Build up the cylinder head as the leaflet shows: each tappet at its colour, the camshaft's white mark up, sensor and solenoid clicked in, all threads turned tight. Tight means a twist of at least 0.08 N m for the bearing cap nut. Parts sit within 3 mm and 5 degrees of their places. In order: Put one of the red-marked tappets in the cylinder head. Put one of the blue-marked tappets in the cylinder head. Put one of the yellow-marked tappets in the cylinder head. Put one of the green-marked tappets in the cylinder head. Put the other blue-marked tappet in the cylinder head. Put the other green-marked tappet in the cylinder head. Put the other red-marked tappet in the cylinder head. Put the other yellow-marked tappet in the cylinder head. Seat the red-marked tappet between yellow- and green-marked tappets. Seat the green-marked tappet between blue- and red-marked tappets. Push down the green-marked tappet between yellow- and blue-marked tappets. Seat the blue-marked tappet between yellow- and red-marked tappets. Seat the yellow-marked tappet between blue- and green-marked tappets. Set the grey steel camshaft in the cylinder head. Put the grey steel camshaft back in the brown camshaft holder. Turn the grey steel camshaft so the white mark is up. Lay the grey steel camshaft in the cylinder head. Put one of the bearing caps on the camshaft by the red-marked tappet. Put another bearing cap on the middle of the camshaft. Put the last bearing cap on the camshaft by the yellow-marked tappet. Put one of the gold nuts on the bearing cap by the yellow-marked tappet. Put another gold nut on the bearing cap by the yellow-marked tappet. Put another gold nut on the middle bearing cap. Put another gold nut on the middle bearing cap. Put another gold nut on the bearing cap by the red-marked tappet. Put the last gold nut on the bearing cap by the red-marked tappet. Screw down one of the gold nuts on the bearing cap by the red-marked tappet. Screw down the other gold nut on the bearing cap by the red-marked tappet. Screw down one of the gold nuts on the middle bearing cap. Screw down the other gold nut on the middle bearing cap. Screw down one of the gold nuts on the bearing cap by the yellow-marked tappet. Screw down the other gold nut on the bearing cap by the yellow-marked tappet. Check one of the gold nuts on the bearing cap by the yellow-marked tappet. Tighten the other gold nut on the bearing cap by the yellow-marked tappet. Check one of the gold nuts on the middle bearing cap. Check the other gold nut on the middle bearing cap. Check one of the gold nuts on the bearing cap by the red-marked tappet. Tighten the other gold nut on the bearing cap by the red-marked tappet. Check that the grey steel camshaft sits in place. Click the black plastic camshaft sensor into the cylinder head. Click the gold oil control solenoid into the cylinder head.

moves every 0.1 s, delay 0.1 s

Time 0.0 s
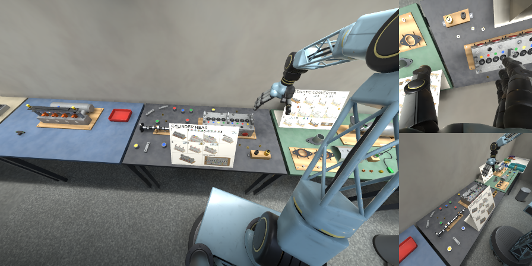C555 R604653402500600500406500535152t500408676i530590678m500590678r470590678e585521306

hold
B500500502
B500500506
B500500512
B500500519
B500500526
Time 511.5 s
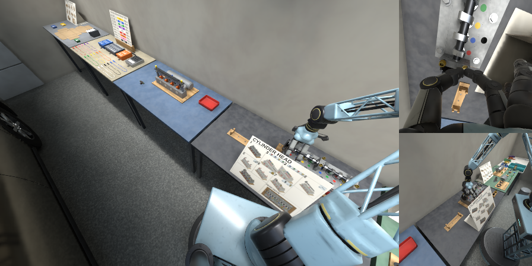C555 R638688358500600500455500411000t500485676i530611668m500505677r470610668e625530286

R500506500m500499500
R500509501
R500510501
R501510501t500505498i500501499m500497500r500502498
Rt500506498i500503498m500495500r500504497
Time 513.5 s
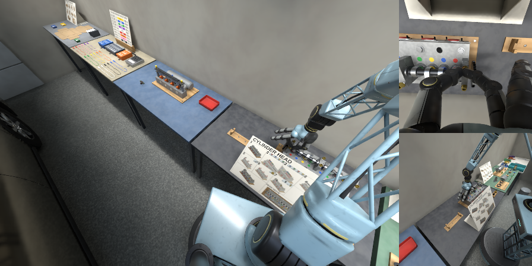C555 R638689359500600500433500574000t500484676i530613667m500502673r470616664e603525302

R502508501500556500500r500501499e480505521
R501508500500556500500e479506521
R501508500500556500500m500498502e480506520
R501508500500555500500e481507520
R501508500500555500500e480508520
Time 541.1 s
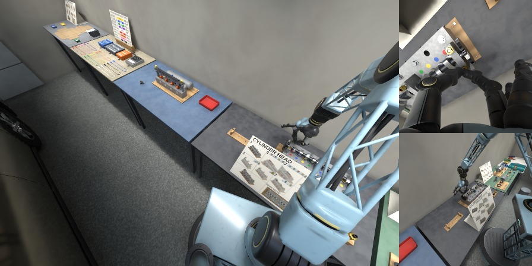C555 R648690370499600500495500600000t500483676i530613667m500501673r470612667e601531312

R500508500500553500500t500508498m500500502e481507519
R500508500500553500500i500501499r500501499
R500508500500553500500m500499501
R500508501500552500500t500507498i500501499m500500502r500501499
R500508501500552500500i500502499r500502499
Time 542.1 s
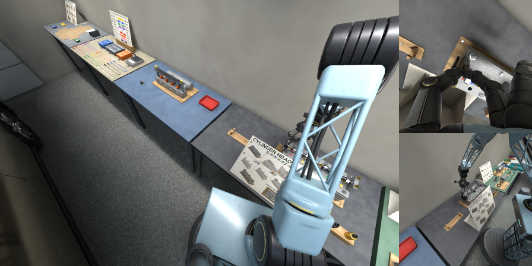C555 R649690369500600501595500468000t500483676i530615665m500501673r470617664e579537328

R499509501499549500500e478518521
R499508501500549500500e479518520
R500509501500549500500
R500509501500548500500
R499508502499547500500
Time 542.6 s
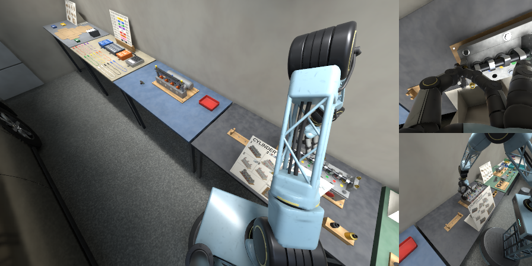C555 R648690369500600501532501405000t500483676i530615665m500501673r470618663e568544337

R499509501499547500500
R500509501500546500500
R500509501500545500500
R500509501500538501500
R500508501499521501500e492514510
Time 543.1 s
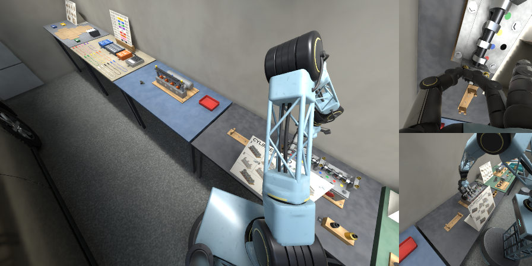C555 R648690369500600501449501414000t500483676i530615665m500501673r470618663e559551343

hold
hold
R500501500500500500500
R500494500500497500500
R500494500500481500500
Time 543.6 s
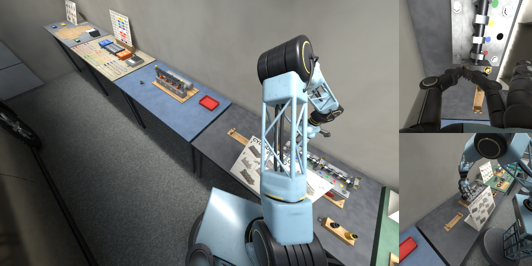C555 R648689369500600500434500425000t500483676i530615665m500502674r470618663e556553345

R500497500500464500500t500508497i500505496m500496499r500499501
R501499500500456500500m500494498r500498502
R501500500500454500500t500509496i500504497m500493497r500497502
R500499500500454500500t500509496i500502498m500492497r500498501e516486488
R500500500500453500500t500510496i500501499m500491497r500499501
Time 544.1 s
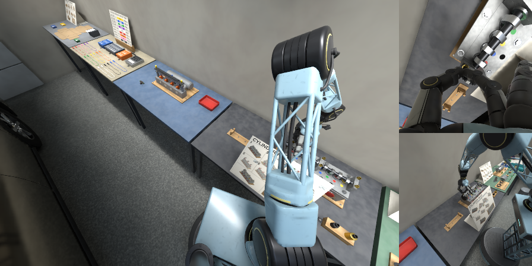C555 R648688369500600500491500400000t500484676i530617663m500503675r470616664e563546339

R501501500500453500500t500508497i500496503m500494498r500493505
R501500500501453500500t500503499i500492506m500501501
R500499500501453500500i500494504r500497502
R500499500500454499500t500503498i500498501m500501500r500499500
R500500500500471500500i500499500
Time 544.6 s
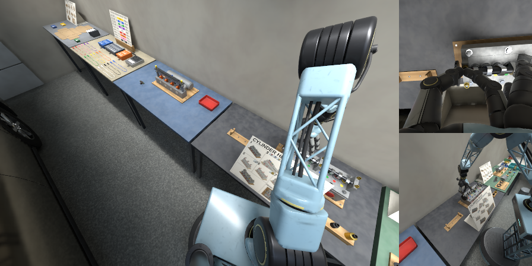C555 R648688369500600500572500431000t500484676i530612667m500504676r470609669e573539331

R500500500500490500500i500498501
Ri500498501r500501499
Rm500499500
R500500500500498500500i500501500
R500500500500491500500i500501500
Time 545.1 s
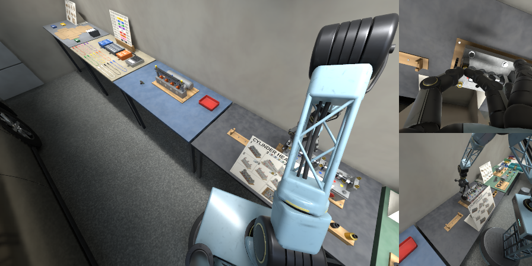C555 R648688369500600500588500452000t500485676i530609668m500505676r470609668e576537329

R500500500500485500500
R500500500500482500500
R501500500500482500500i500500499
R500500500500482500500i500501499
R500500500500483500500i500500499
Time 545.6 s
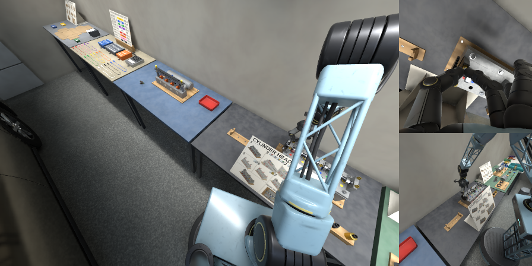C555 R648688369500600500597500477000t500485675i530610668m500506676r470610668e579535327

R500500500500483500500t500503499m500498500
R500500500500482500500
R500500500500482500500
R500500500500483500500
R500500501500483500500
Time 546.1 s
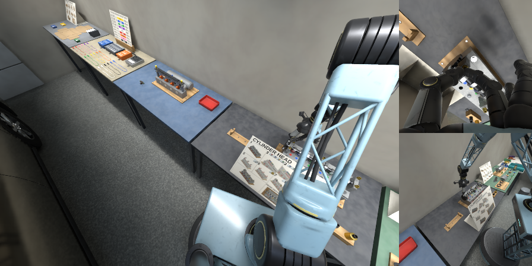C555 R648688369500600500599500511000t500485676i530610667m500506677r470610668e583534324

R501499500500478500500
R500499500500465500500m500498499
R500500500500454500500
R500501500500449500500
R500500500500448500500
